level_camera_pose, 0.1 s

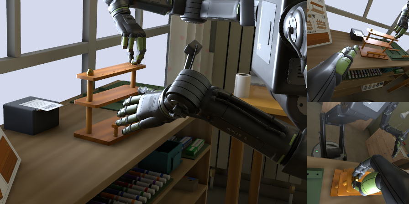R -44 271 1522, 1 100 0, 60 0 -80, 10, tips 15 35 124, 24 59 126, 6 61 125, -10 40 59, -21 40 54. L 50 311 1044, 35 57 74, 92 -7 -38, 29, tips 56 -104 74, 27 -143 96, 4 -153 102, -18 -147 95, -40 -123 85. Base. Camera 469, 2 26 97, 100 -6 0
R489568631501600500560500420010t500500500i500500500m500500500r500500500l500500500 L512578511535557574592493462029t500500500i500500500m500500500r500500500l500500500 B500500500

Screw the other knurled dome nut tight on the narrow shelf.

R489568631500600501536501407000t501508498i499495498m500495498r500501498l500501498 Lt500500501i500500501r500500501l500500499
